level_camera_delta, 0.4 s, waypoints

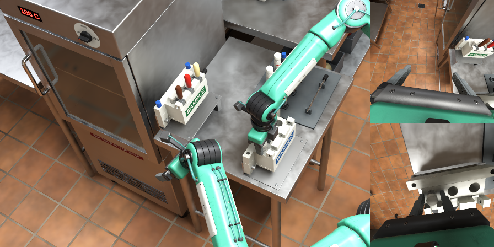R 46 1420 931, 0 100 0, 53 0 85, 41. L -214 1232 778, -49 77 42, 65 0 76, 110. Camera 2398, -12 80 59, 99 15 0

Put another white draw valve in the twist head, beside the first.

R502459509500500500500 L500500500
